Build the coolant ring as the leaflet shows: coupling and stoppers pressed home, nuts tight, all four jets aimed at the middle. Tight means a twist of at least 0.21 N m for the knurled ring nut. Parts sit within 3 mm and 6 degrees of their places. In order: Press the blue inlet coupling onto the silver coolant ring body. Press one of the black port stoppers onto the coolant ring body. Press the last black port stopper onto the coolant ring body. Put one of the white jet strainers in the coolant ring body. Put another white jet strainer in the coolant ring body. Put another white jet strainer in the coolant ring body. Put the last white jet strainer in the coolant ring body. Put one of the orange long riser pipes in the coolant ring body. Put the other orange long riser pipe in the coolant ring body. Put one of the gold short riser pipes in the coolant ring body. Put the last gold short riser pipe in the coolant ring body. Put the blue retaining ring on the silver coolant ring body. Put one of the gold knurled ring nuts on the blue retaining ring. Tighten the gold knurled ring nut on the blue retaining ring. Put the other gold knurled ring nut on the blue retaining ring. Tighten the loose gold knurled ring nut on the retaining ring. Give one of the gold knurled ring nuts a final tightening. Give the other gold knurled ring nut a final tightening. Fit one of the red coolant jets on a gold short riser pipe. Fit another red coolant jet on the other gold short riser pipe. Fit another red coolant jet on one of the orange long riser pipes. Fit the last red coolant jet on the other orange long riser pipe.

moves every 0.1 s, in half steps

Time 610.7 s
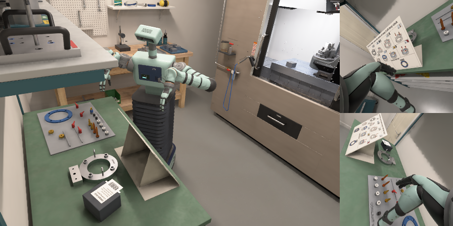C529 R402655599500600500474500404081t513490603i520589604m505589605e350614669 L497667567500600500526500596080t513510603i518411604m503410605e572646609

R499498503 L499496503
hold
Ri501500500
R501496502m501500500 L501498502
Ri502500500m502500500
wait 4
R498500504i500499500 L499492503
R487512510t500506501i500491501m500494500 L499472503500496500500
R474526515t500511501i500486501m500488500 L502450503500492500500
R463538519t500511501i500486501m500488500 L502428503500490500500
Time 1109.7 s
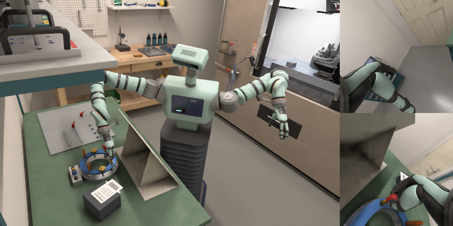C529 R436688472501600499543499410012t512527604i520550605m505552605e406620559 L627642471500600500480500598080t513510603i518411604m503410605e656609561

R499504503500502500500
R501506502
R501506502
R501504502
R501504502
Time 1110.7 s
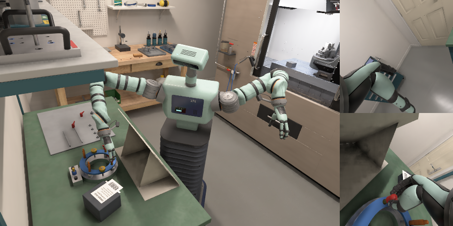C529 R436692472501600499543499410012t512527604i520550605m505552605e406622558 L628642472500600500480500598080t513510603i518411604m503410605e656609561

hold
hold
hold
hold
hold
Rt501507498i499496499m500497499
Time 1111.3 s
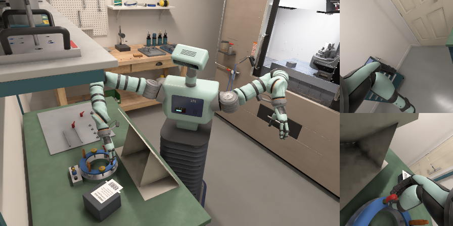C529 R436692472501600499543499410012t512527605i520550605m505552605e406622558 L627642471500600500480500598080t513510603i518411604m503410605e656609561

Rt500501500i500499500m500499500
Rt500499500i500501500m500501500
Rt500499500i500502500m500502500
Rt500498500i500502500m500503500
Rt500498500i500503500m500503500
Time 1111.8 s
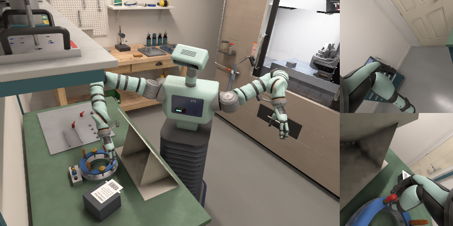C529 R436692472501600499543499410017t512524605i521553606m505554605e406622558 L627642471500600500480500598080t513510603i518411604m503410605e656609561

Rt500492500i500509500m500508500
Rt501492500i500510500m500508500
Ri499508500
Rm501503500
hold
hold
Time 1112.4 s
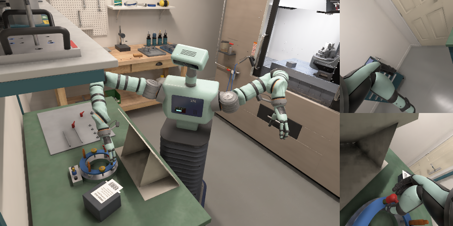C529 R436692472501600499543499410034t513516605i520563606m506563605e406622558 L627642471500600500480500598080t513510603i518411604m503410605e656609561

hold
hold
R501490502
R501480502
R501470502
R499462503
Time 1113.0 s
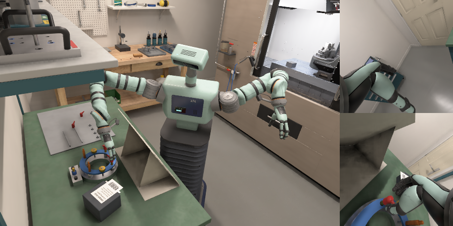C529 R436688472501600499543499410035t513516605i520563606m506563605e406621559 L627642471500600500480500598080t513510603i518411604m503410605e656609561

R499464503
R501470502
R501478502
R501488502
hold
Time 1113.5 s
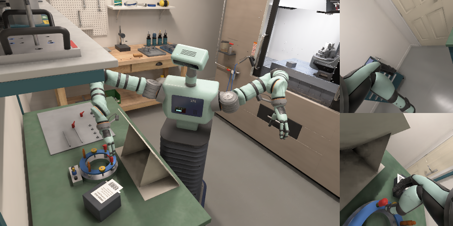C529 R436682472501600499543499410035t513516605i520563606m506563605e406619561 L627642471500600500480500598080t513510603i518411604m503410605e656609561

hold
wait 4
R499476503t500498500i500502500m500502500
R499450503
R501430502500510500500
R501414502500520500500e508472511
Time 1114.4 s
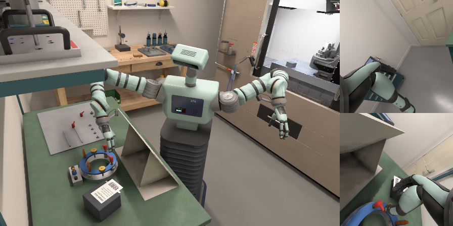C529 R436673472501600499540499408038t513514605i520565606m506565606e406617563 L627642471500600500480500598080t513510603i518411604m503410605e656609561

R502402504500528500500
R498396508500534500500
R479406525500534500500
R460422544500534500500
R444450564501536502500
